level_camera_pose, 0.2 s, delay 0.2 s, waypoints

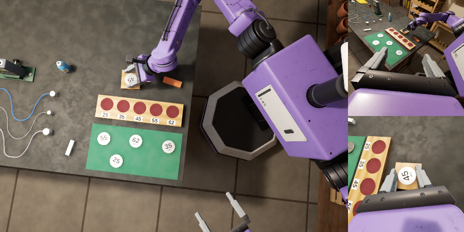R -173 958 257, -69 71 -14, -19 0 98, 49. L 115 742 -176, -49 37 78, 84 -1 54, 94. Camera 991, 0 99 11, 100 0 0
R457739314431571486481500598049 L529685206451537578584499554094

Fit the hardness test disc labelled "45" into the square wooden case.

R457739314431571486480500598062
